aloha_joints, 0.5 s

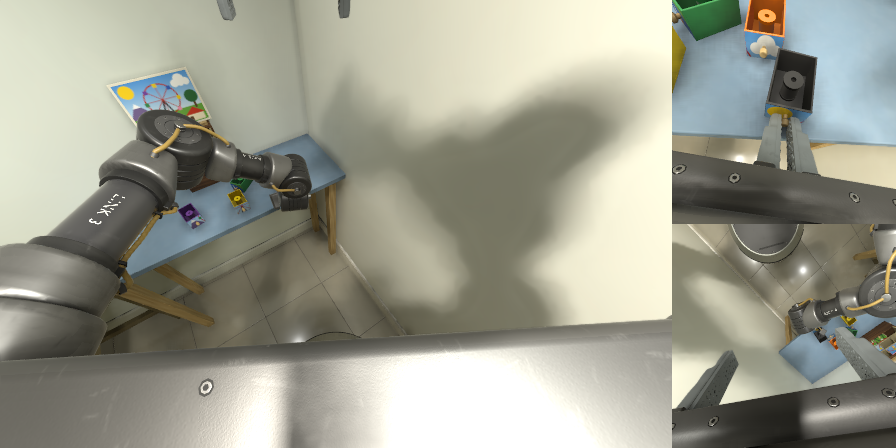R joints 163 -13 -137 75 -28 83 -163, 440 30 570, 0 0 -100, 0 100 0, 110. L joints 85 2 -126 79 -64 -43 14, 653 144 26, 66 26 -71, 37 -93 0, 8. Torso joints 702. Base. Camera 120 -4 637, 55 -3 -84, -6 -100 0
[1.482, 0.042, -2.199, 1.376, -1.110, -0.742, 0.251, 0.08, 2.838, -0.220, -2.384, 1.303, -0.491, 1.456, -2.848, 1.00, 0.702, 0.000, 0.000, 0.000]

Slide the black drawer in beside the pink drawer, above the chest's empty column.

[1.515, 0.053, -2.175, 1.418, -1.157, -0.734, 0.278, 0.05, 2.839, -0.220, -2.383, 1.304, -0.491, 1.455, -2.848, 1.00, 0.702, 0.000, 0.000, 0.000]
